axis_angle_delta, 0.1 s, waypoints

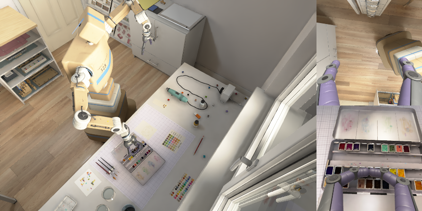R 451 -579 15, 48 -32 -82, -57 -82 -1, 0, tips 0 -7 129, 0 5 130. L 370 292 192, 0 0 -100, -34 -94 0, 126, tips 0 75 146, 0 -74 147. Base. Camera 633 -1072 1406, -6 55 -84, 99 14 2

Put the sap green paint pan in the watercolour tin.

right position: 0.2 -1.2 1.2; rotation: 0.10 0.16 -0.98 0.6; gripper: 0.0; thumb: 0.0 0.3 -0.1; index: 0.0 -0.6 -0.2
left position: 0.0 0.0 0.0; rotation: -0.99 -0.10 -0.06 0.1
